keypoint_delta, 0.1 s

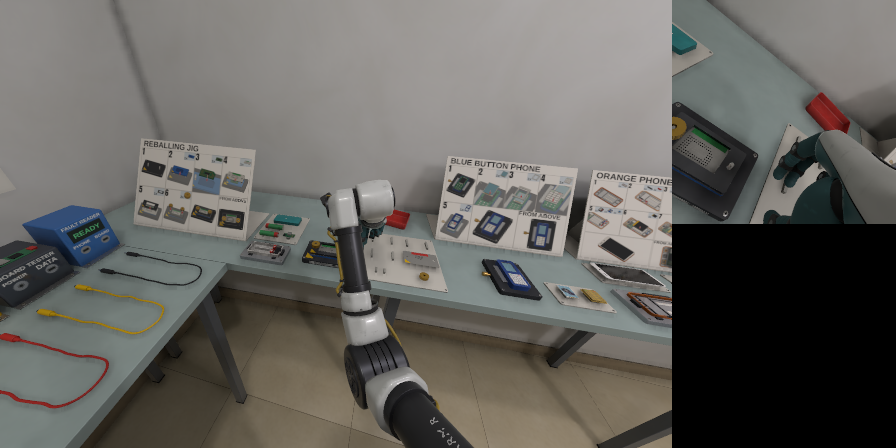R 94 389 512, 0 100 0, 20 0 98, 31, tips 15 24 124, 24 70 126, 6 70 125, -10 40 66, -21 39 59. Base. Camera 461, 3 53 85, 100 -5 0

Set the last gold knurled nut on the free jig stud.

R554502484504501504497501496t500500500m500500500r500500500l500500499 B500500500
